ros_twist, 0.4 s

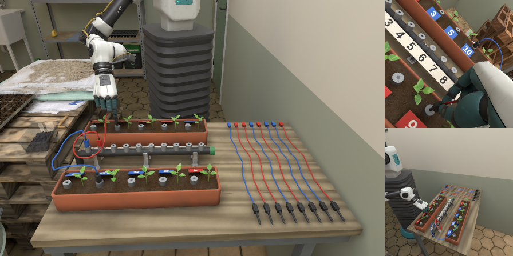R 430 -435 131, 1 0 -100, 99 -14 1, 0, tips 16 39 124, 17 55 125, 7 43 73, -10 40 65, -21 39 59. Base. Camera 1287 -525 586, -77 36 -53, 42 91 1

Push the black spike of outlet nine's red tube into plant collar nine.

twist: {linear: {x: -0.007, y: 0.003, z: -0.035}, angular: {x: 0.00, y: 0.00, z: 0.00}}
gripper: {position: 0.000}
thumb: {thumb_x: 0.000, thumb_y: 0.013, thumb_z: -0.006}
index: {index_x: 0.000, index_y: -0.012, index_z: -0.006}
middle: {middle_x: 0.000, middle_y: 0.000, middle_z: -0.009}
ring: {ring_x: 0.000, ring_y: 0.000, ring_z: -0.007}
little: {little_x: 0.003, little_y: 0.001, little_z: -0.007}
cmd_vel: {linear: {x: 0.000, y: 0.000}, angular: {z: 0.000}}
